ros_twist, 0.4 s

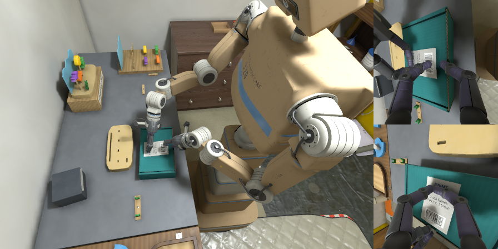R 472 12 72, 19 53 -82, 12 -85 -52, 0, tips 0 -12 145, 0 1 142. L 371 9 90, 44 -38 -82, -88 0 -47, 16, tips 0 17 146, 0 -16 147. Base. Camera 402 512 926, -11 -59 -80, -99 10 7

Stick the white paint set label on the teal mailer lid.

right_twist: {linear: {x: 0.000, y: 0.000, z: 0.000}, angular: {x: 0.00, y: 0.00, z: 0.00}}
right_gripper: {position: 0.002}
right_thumb: {thumb_x: 0.000, thumb_y: 0.000, thumb_z: 0.000}
right_index: {index_x: 0.000, index_y: 0.003, index_z: 0.001}
left_twist: {linear: {x: 0.000, y: 0.000, z: 0.000}, angular: {x: 0.00, y: 0.00, z: 0.00}}
left_gripper: {position: 0.017}
left_thumb: {thumb_x: 0.000, thumb_y: 0.000, thumb_z: 0.000}
left_index: {index_x: 0.000, index_y: 0.000, index_z: 0.000}
cmd_vel: {linear: {x: 0.000, y: 0.000}, angular: {z: 0.000}}
